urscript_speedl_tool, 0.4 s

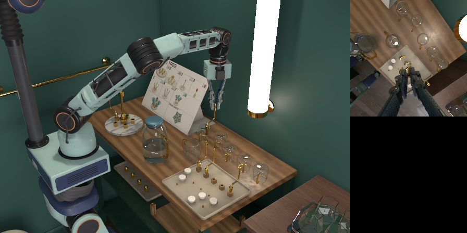R 148 764 1398, -3 100 -2, 98 3 19, 9. Base. Camera 1894, -1 51 86, 100 2 0

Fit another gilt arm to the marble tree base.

speedl(in_tool([0.267, -0.085, -0.002, -0.01, 0.00, -0.25]), a=5)
rq_move(255)
set_base([0.000, 0.000, 0.000])
